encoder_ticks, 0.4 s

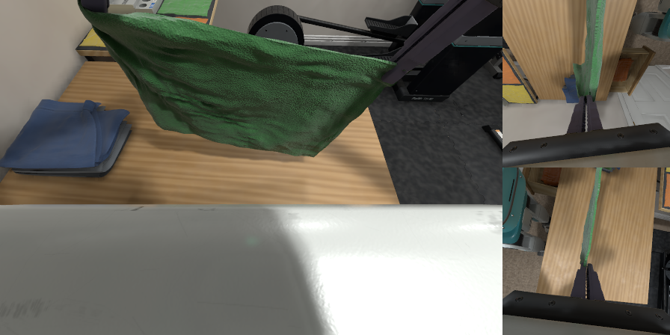R joints 97 60 -64 110 -70 102 -33, 408 -228 1125, 9 28 -96, 100 -3 9, 4. L joints 143 13 -121 85 -58 111 -31, 430 194 1214, 2 53 -85, -99 -11 -9, 5. Torso joints 375. Base. Head 0 63. Camera 133 0 1324, 45 0 -89, 0 -100 0
3148,2736,1316,3305,1257,3204,1675,4,3678,2198,676,3010,1391,3312,1695,5,375,0,0,2048,2048,2765

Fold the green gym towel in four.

3183,2715,1313,3306,1252,3258,1708,3,3663,2277,692,3162,1364,3217,1724,6,375,0,0,2048,2048,2764
